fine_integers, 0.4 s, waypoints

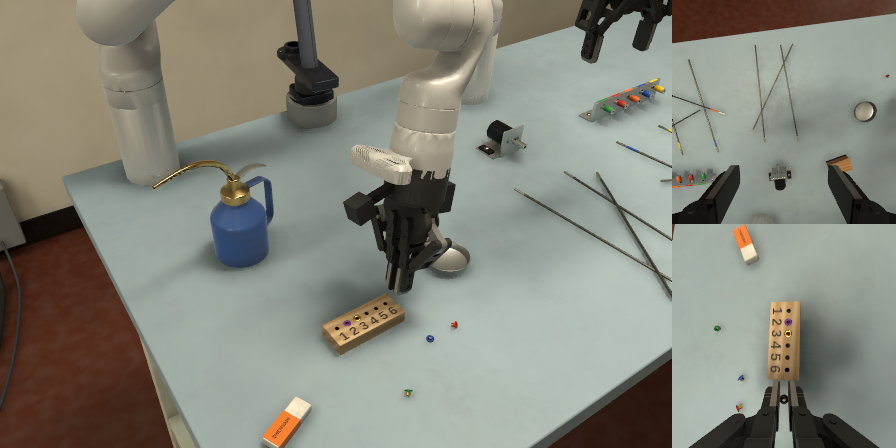R 525 -110 57, 19 -22 -96, -97 -17 -16, 9. L 460 246 266, 0 0 -100, 0 -100 0, 85. Camera 992 -425 577, -71 34 -62, 44 90 0
52519,-11044,5733,23293,-19937,4553,852,45987,24600,26635,-31415,-13,18,8540

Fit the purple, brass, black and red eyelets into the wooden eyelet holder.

52735,-13029,6689,24102,-15599,8369,634,45977,24611,26647,-31415,-13,1,8540
